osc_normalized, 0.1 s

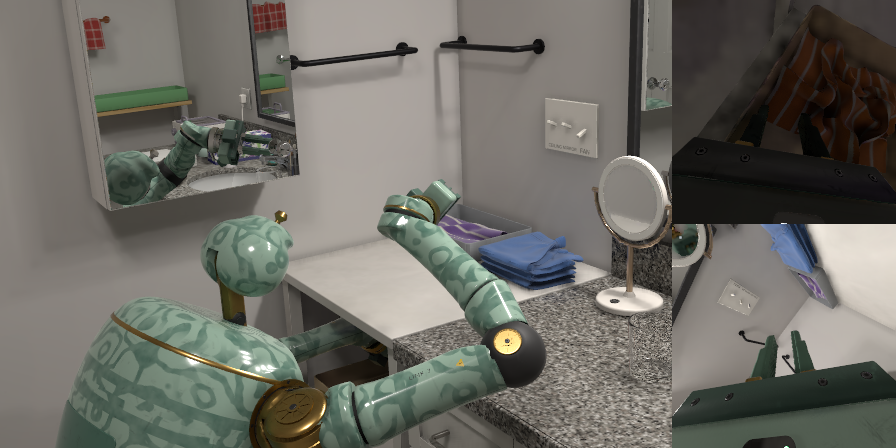R 654 -92 1095, 89 44 -16, -39 52 -75, 21. L 880 285 580, 70 5 -71, 9 -100 2, 42. Base. Camera -420 -1129 1508, 60 75 -28, 77 -63 -7

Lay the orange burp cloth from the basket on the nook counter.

[0.000, 0.000, 0.000, 0.000, 0.000, 0.000, 0.62, 0.021, 0.000, -0.024, 0.005, 0.001, -0.007, 0.23, 0.000, 0.000, 0.000]
